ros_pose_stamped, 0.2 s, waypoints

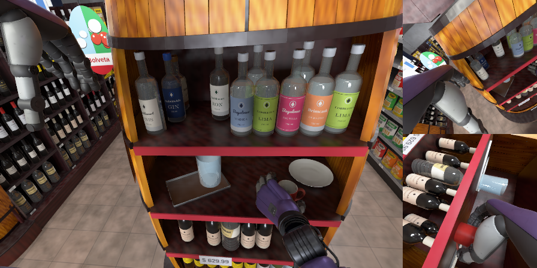R 710 -493 49, 72 -55 -42, 60 80 -1, 101, tips 27 18 218, 37 146 219, 7 146 219, -22 147 212, -48 149 191. L 492 110 615, 1 1 -100, -100 -1 -1, 168, tips 26 19 216, 37 -182 218, 7 -183 219, -22 -184 213, -49 -181 180. Camera 84 -260 779, 83 13 -54, 11 -99 -8
right_pose: {position: {x: 0.7095, y: -0.4929, z: 0.0491}, orientation: {x: 0.263, y: 0.801, z: -0.175, w: 0.508}}
right_gripper: {position: 0.1012}
right_thumb: {thumb_x: 0.0267, thumb_y: 0.0182, thumb_z: 0.2177}
right_index: {index_x: 0.0368, index_y: 0.1456, index_z: 0.2193}
right_middle: {middle_x: 0.0070, middle_y: 0.1456, middle_z: 0.2193}
right_ring: {ring_x: -0.0217, ring_y: 0.1469, ring_z: 0.2125}
right_little: {little_x: -0.0478, little_y: 0.1487, little_z: 0.1909}
left_pose: {position: {x: 0.4918, y: 0.1100, z: 0.6154}, orientation: {x: -0.710, y: 0.704, z: 0.001, w: 0.005}}
left_gripper: {position: 0.1680}
left_thumb: {thumb_x: 0.0264, thumb_y: 0.0185, thumb_z: 0.2162}
left_index: {index_x: 0.0368, index_y: -0.1824, index_z: 0.2183}
left_middle: {middle_x: 0.0070, middle_y: -0.1830, middle_z: 0.2192}
left_ring: {ring_x: -0.0219, ring_y: -0.1840, ring_z: 0.2127}
left_little: {little_x: -0.0491, little_y: -0.1808, little_z: 0.1800}

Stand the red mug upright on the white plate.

right_pose: {position: {x: 0.7164, y: -0.4975, z: 0.0495}, orientation: {x: 0.262, y: 0.801, z: -0.171, w: 0.510}}
right_gripper: {position: 0.0990}
right_thumb: {thumb_x: 0.0257, thumb_y: 0.0182, thumb_z: 0.2177}
right_index: {index_x: 0.0367, index_y: 0.1446, index_z: 0.2193}
right_middle: {middle_x: 0.0070, middle_y: 0.1446, middle_z: 0.2193}
right_ring: {ring_x: -0.0216, ring_y: 0.1429, ring_z: 0.2125}
right_little: {little_x: -0.0478, little_y: 0.1457, little_z: 0.1909}
left_pose: {position: {x: 0.4921, y: 0.1096, z: 0.6153}, orientation: {x: -0.710, y: 0.704, z: 0.002, w: 0.004}}
